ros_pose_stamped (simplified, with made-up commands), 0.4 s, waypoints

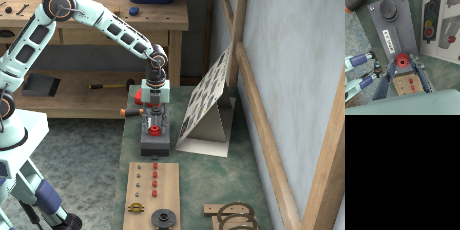R 472 248 93, -1 -1 -100, 97 23 -1, 45. Base. Camera 799 -1054 1051, -16 81 -56, 98 22 3
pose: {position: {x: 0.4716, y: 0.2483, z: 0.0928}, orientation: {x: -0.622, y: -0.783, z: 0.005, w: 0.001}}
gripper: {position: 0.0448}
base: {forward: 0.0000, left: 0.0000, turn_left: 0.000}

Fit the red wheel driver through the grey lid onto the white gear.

pose: {position: {x: 0.4717, y: 0.2484, z: 0.0826}, orientation: {x: -0.622, y: -0.783, z: 0.004, w: 0.001}}
gripper: {position: 0.0351}
base: {forward: -0.0001, left: 0.0001, turn_left: 0.000}
